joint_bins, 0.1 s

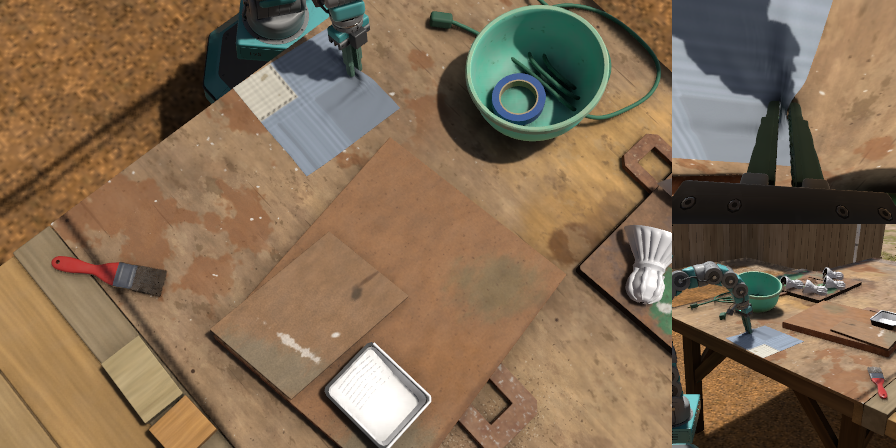R joints -18 -3 -6 22 18 29 -24, 388 203 815, 21 19 -96, -68 73 0, 10. Torso joints 207. Camera 1216 117 2256, -31 4 -95, -5 100 6

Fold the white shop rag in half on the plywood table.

128 128 128 128 127 127 127 15 128
